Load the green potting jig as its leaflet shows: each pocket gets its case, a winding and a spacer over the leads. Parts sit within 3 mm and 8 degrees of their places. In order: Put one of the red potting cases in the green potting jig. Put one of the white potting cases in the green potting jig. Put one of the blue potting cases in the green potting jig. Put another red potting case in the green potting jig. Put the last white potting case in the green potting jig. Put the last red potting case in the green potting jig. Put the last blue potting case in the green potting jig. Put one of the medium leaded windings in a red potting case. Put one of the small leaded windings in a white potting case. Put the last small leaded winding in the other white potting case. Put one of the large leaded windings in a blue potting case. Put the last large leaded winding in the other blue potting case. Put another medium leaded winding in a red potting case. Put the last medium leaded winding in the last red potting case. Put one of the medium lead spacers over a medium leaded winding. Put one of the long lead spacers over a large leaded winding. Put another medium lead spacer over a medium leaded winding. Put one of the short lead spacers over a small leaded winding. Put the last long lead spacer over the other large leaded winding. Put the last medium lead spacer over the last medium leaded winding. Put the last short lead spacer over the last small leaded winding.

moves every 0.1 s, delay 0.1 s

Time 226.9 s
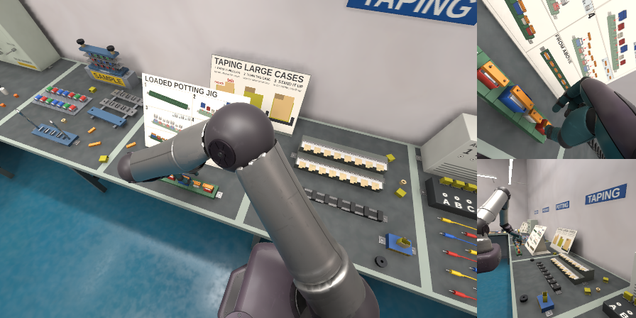C557 R461662338538591484533503594013t515527625i515566626m506543574r490541566l479539560e501558298 E520557

B498511500
B496520500
B495529500
B494536499
B493542499
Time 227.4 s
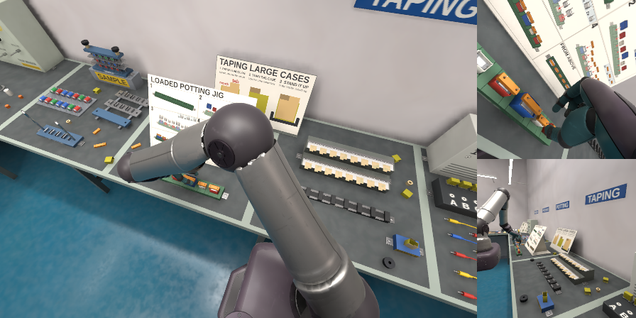C557 R460662338538591484533503594013t515527625i515566626m506543574r490541566l479539560e498558298 E520557

B491548500
R501499499 B490554500
B490558499
B490560499
B489562500
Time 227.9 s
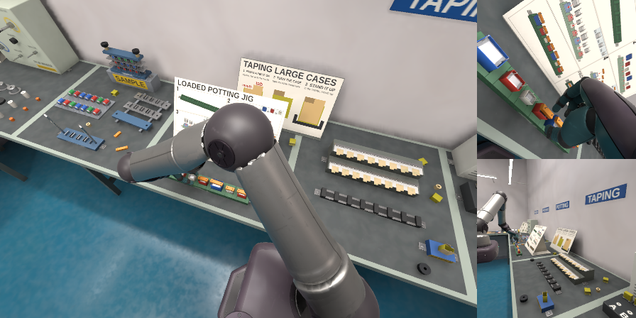C557 R461662338538591484533503594013t515527625i515566626m506543574r490541566l479539560e498558299 E520557

B489563500
B489562499
B489560499
B490557500
B491554500
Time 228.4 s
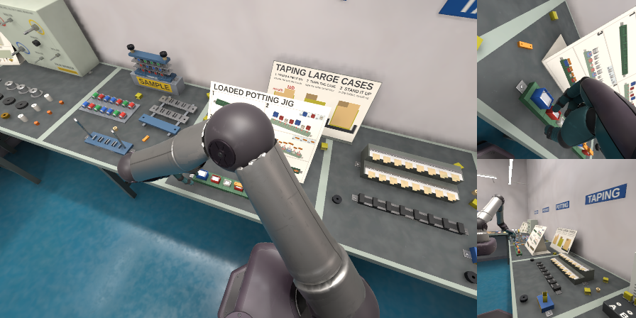C557 R461662338538591484533503594013t515527625i515566626m506543574r490541566l479539560e498558298 E520557

B491549500
B492543499
B494536499
B495529500
B496521500
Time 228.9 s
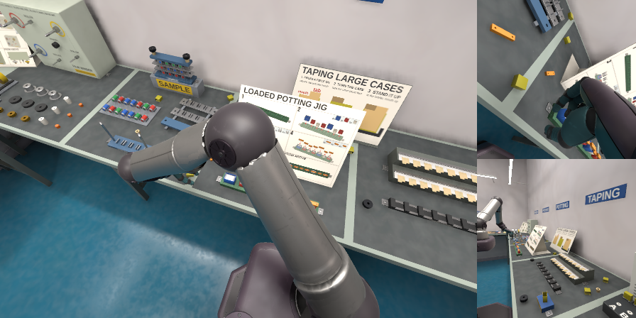C557 R461662338538591484533503594013t515527625i515566626m506543574r490541566l479539560e501558298 E520557

B498512500
hold
hold
hold
hold
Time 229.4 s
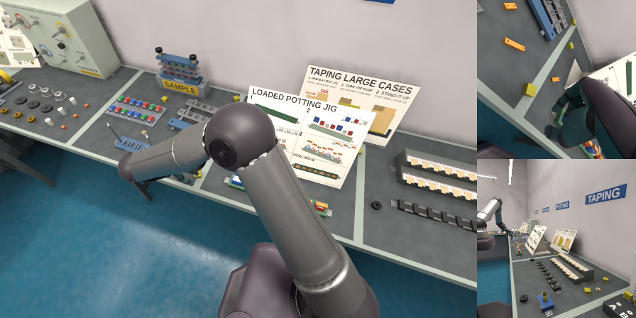C557 R461662338538591484533503594013t515527625i515566626m506543574r490541566l479539560e501558298 E520557

hold
hold
hold
R496499508501495503500
R490499519502488507500
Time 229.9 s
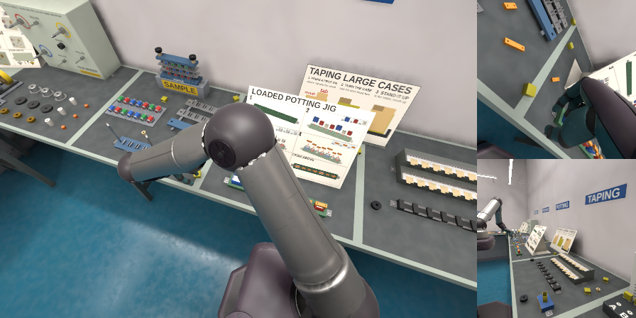C557 R460662339538591485531503595013t515527625i515566626m506543574r490541566l479539560e501558298 E520557

R482500534503480513500
R477500545504474518500
R473502554503469521500
R471505557501467522500
R475514551500470520500
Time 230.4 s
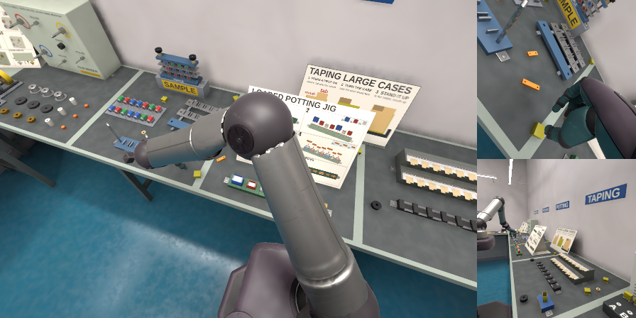C557 R449664360516599499491503600013t515527625i515566626m506543574r490541566l479539560e510557304 E520557

R480523541499475517500
R488527525499485512500e505522521
R493525513
R497516503500498503500
hold
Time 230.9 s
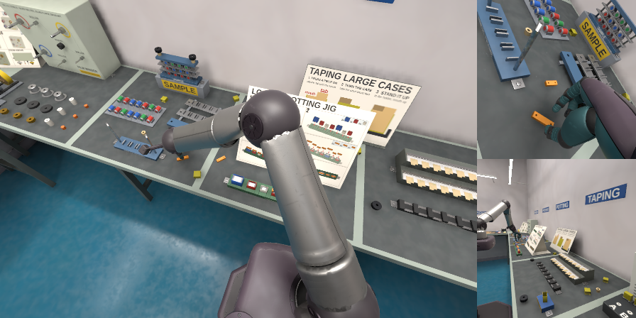C557 R442674372500600499469501595013t515527625i515566626m506543574r490541566l479539560e514565313 E520557

hold
hold
hold
R500507499
R500514500t500507500i500494500
R500518500
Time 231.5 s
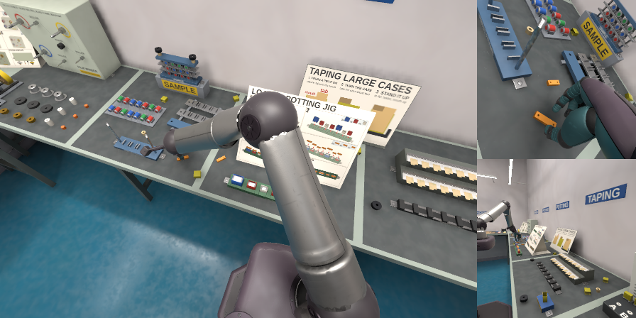C557 R442676372500600499469501595013t515527625i515566626m506543574r490541566l479539560e512567313 E520557

R501516500t500507500i500493500
R501510499t500506500i500493500
Rt500506500i501493500
R501502498t501504499i501497499
Rt501504498i501497498m500500498r500500499l500500499
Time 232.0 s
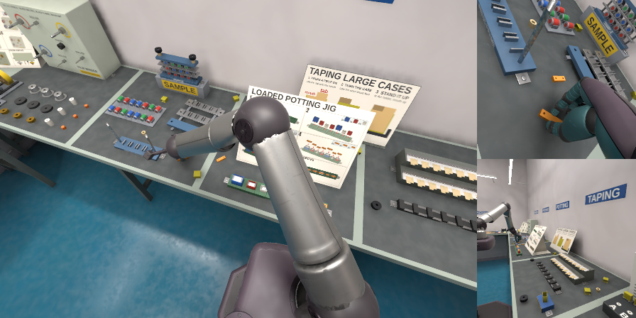C557 R442681372500600500469500595001t515534626i516558627m506543574r490541566l479539560e511569314 E520557

Rr500500498l500500498
Rm500500497r500500497
Rl500500498
R501499497
R501490497
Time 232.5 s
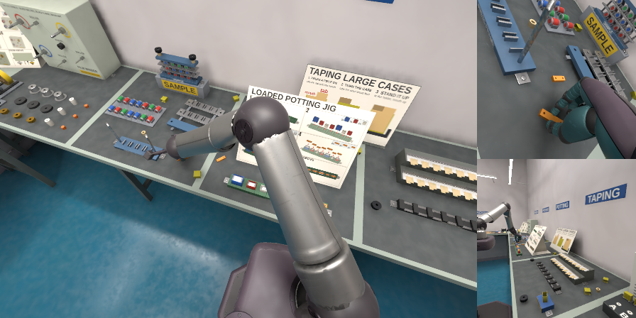C557 R442681372500600500469500595001t515535625i516558626m506544571r490541563l479539557e511569314 E520557

R502476497
R511459494500502500500
R523450487500506500500
R541457478500513500500e522456473
R556471471499520500500e519457467
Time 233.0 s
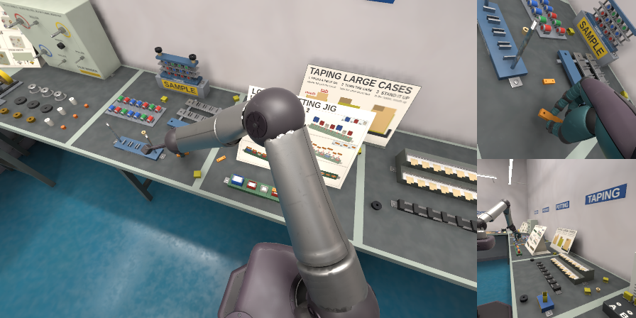C557 R447667369500600500473500596001t515535625i516558626m506544571r490540563l479539557e519557308 E520557

R566485466498523500500
R570492464498524500500
R571495464498524500500
R571496464499523500500
R568497466499521499500
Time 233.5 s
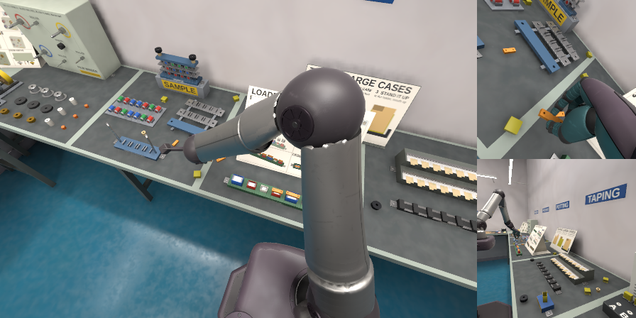C557 R476661355498600498508502600001t515535625i516558626m506544571r490540563l479539557e528541293 E520557

R562500468499518499500
R549504475499515500500
R534508482499512500500e502495491
R518507490499508500500
hold
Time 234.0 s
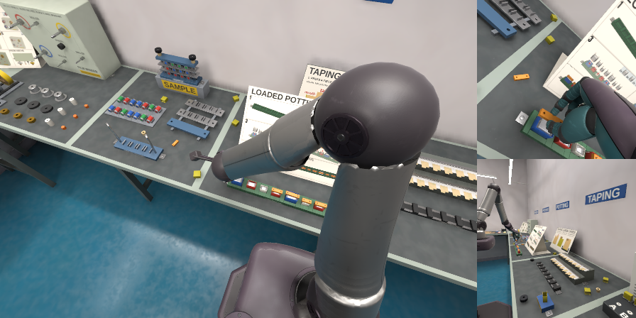C557 R499662344497600498532503595001t515535625i516558626m506544571r490540563l479539557e531536286 E520557

hold
hold
R501499499
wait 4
R501499499
hold
hold
R501503499500500499500
R500506499
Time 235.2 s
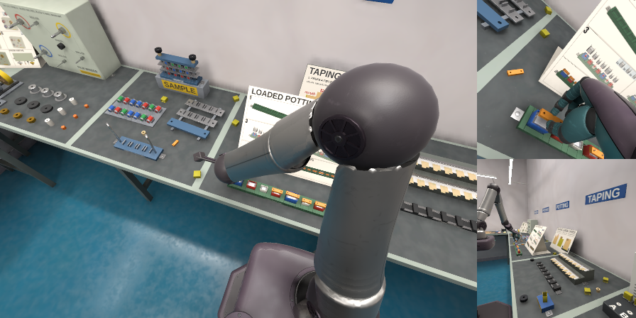C557 R500663343498600497534504594001t515535625i516558626m506544571r490540563l479539557e531536286 E520557

R500507499500500499500
R501506499
R501507499
R501508498
R501509498
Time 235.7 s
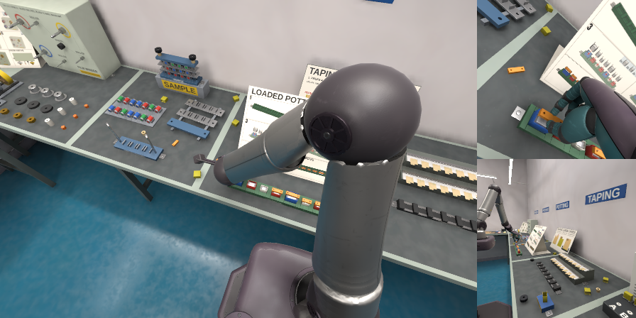C557 R500666343499600497534503594001t515535625i516558626m506544571r490540563l479539557e529538289 E520557

R501508499
hold
R500502499
hold
hold
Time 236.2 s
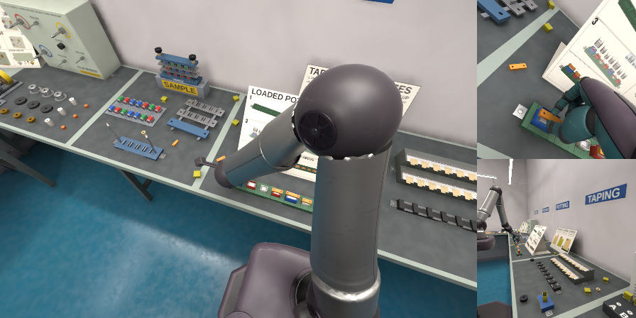C557 R500669343499600497534503594001t515535625i516558626m506544571r490540563l479539557e528539290 E520557

Rt501502500i500498500
Rt499500500i500499500
Rt500498500i500502500
Rt500496500i500504500
hold
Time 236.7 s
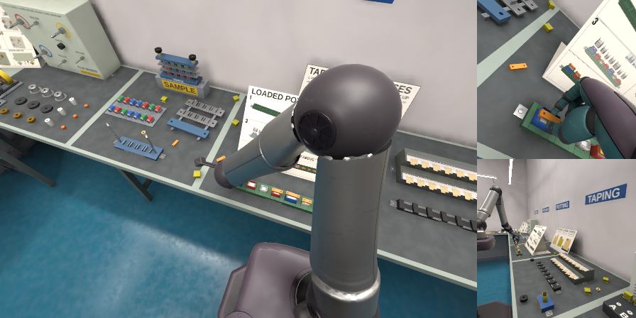C557 R500669343499600497534503594005t515533625i516560626m506544571r490540563l479539557e528539290 E520557

Ri499503500m500500501r500500501l500500501
Rm500500502r500500502l500500502
Rm500500502
Rm500500502r500500502
Rl500500501
R500494500t500497500i500503500m500500501
R499486502m500500501
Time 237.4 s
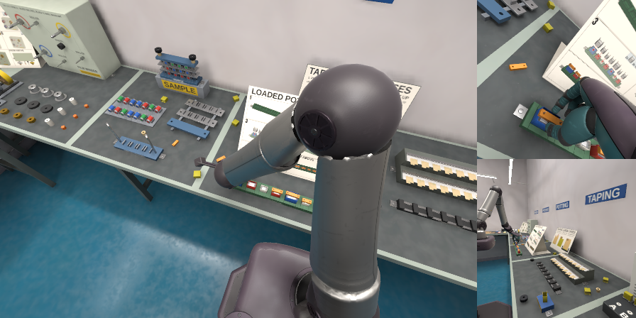C557 R500668343499600497534503594009t515530625i515564626m506543574r491540566l478539559e528539290 E520557

R495479508500494500500
R491477515501484500500
R485481524501474500500
R480486532501467500500
R477493537501464500500t500499500
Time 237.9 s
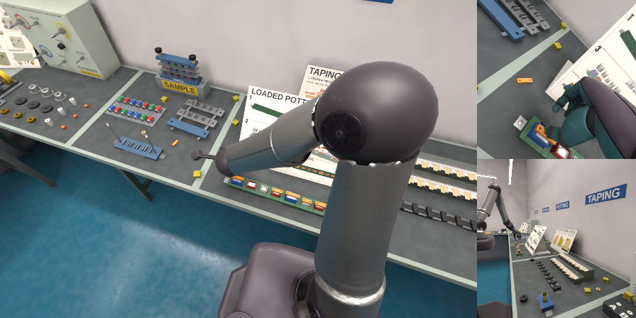C557 R494660351500600497507503600012t515528625i516566626m506544574r491540566l478539559e534537288 E520557

R476498539502462500500
R478504536502462501500
R481511531501462501500
R484518525501470501500
R488527520501483501500
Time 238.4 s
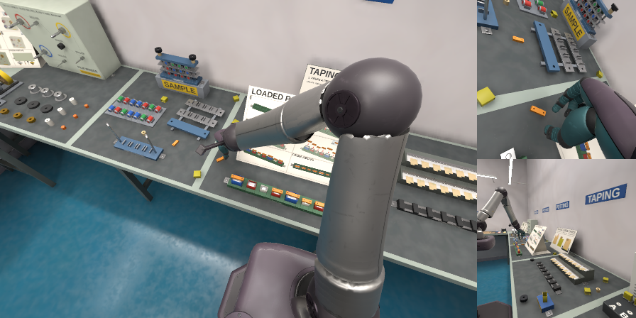C557 R485663367502600499453502588013t515527625i516566626m506544574r491540566l478539559e541545302 E520557

R491530513
R495529506500498501500
R498519502
R500509501
hold
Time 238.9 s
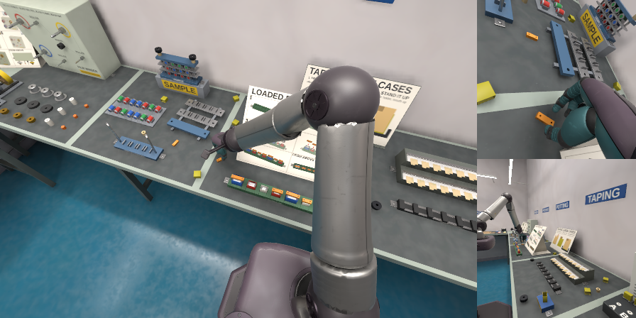C557 R482674370501600499447501585013t515527625i516566626m506544574r491540566l478539559e538553310 E520557

hold
hold
hold
R501507500
R501515500t500507500i500493500
R501519500
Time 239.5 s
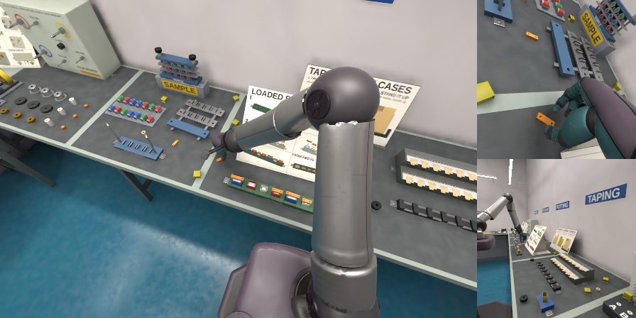C557 R482676371500600499447501585013t515527625i516566626m506544574r491540566l478539559e540555313 E520557

R500516500t500507499i500492499
R500510499t500506499i501492499
Rt500505500i501494500
Rt500503499i500498499m500500499
Rm500500498r500500498l501500499
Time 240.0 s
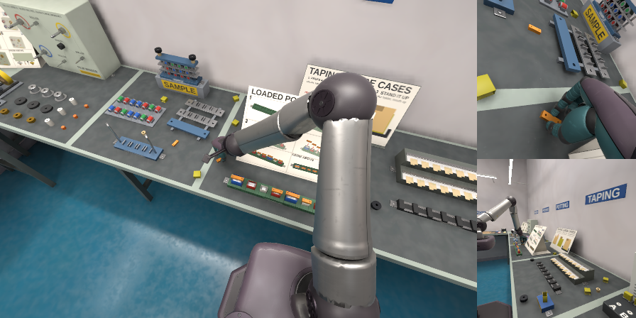C557 R482681371500600500447500585002t515533625i516557627m506544574r491540566l478539559e543559316 E520557

R501502498500500500500m500500497l501500498
Rt501503499r499500498
hold
R501500498
R501492498
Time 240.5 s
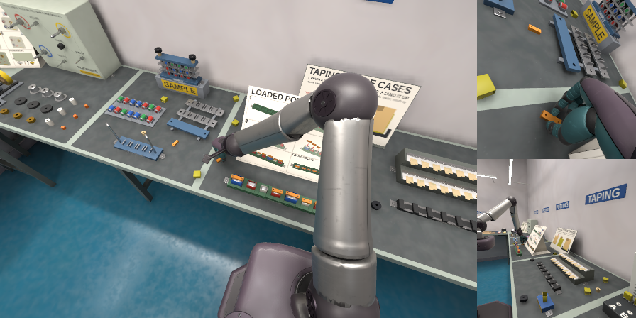C557 R482681371500600500447500585002t515534624i516558625m506544571r490540563l479539557e544560317 E520557

R501481498
R502471497
R503465495e481470470
R504463494500501500500
R511464488500507500500
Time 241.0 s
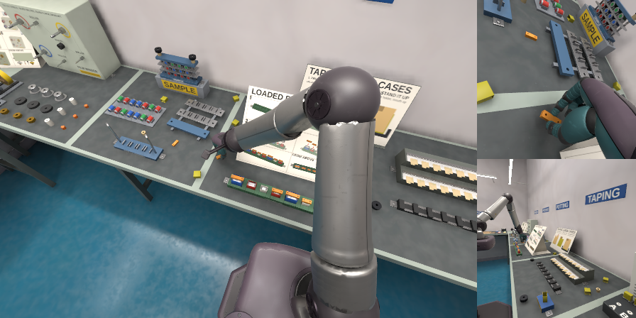C557 R483671370500600500447500585002t515534624i516558625m506544571r490540563l479539557e538549306 E520557

R520467479499516500500
R529476467499525500500
R535485459499532500500e482472452
R542494454499536500500
R546498452499538500500
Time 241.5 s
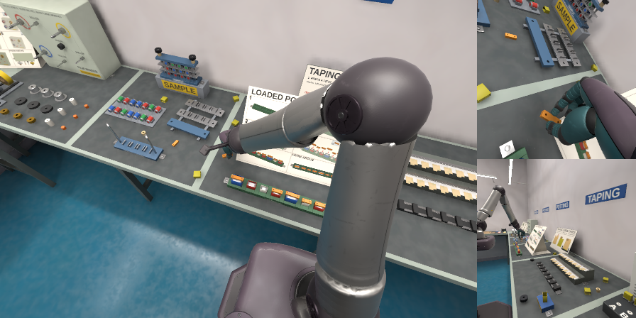C557 R494659359500600498477501597002t515534624i516558625m506544571r490540563l479539557e536537288 E520557

R546502453499537500500
R543506455499534500500
R533511465499527500500
R522515476499519499500
R512513488499511499500
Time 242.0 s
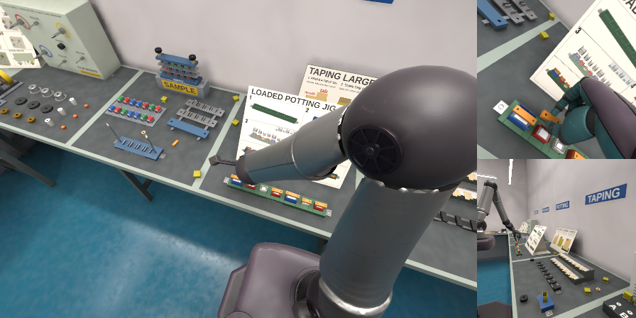C557 R511661340497600498528502596002t515534624i516558625m506544571r490540563l479539557e535533280 E520557

R505508494
hold
hold
hold
R500503500498499501500
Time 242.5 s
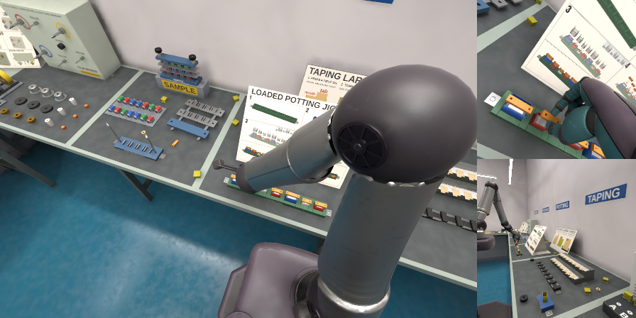C557 R513664338498600498534503594002t515534624i516558625m506544571r490540563l479539557e534534281 E520557

R500505500496498501500
R501507500496498501500
R501507500
R501507500
R500507500
